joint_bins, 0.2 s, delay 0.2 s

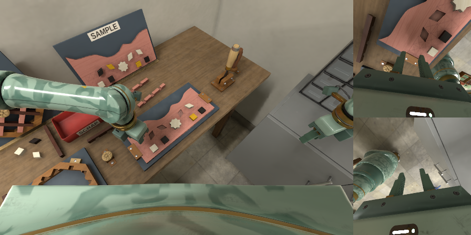R joints 86 90 -108 121 100 -81 39, 302 -431 113, -1 0 -100, 30 -95 -1, 38. L joints 77 40 -106 125 90 -91 87, 316 142 79, 1 -1 -100, -51 -86 0, 33. Torso joints 426. Base. Head 0 60. Camera 105 0 586, 50 0 -87, 0 -100 0

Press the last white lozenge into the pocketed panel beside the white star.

128 128 128 128 128 128 128 90 126 162 129 132 125 138 123 77 128 128 128 128 128 128
